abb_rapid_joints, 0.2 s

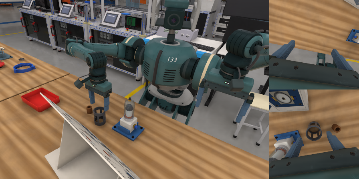R joints 100 37 -86 108 -80 96 -109, 420 -125 102, 0 0 -100, 1 -100 0, 73. L joints -7 126 30 110 131 -94 34, 347 318 244, 0 0 -100, 0 -100 0, 110. Torso joints 253. Base. Camera 852 328 560, -72 -46 -52, -56 82 6
T_ROB_R: MoveAbsJ [99.6,37.4,-86.4,107.8,-80.0,96.4,-109.3], vmax, fine, tool0;
T_ROB_R: g_MoveTo 72.6;
T_ROB_L: MoveAbsJ [-7.2,126.3,30.4,110.1,130.9,-94.4,34.1], vmax, fine, tool0;
T_ROB_L: g_MoveTo 110.0;
Set_torso [253.1];
Set_base [0.0,0.0,0.0];

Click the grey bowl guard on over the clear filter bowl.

T_ROB_R: MoveAbsJ [99.4,37.3,-86.5,107.7,-80.2,96.2,-109.4], vmax, fine, tool0;
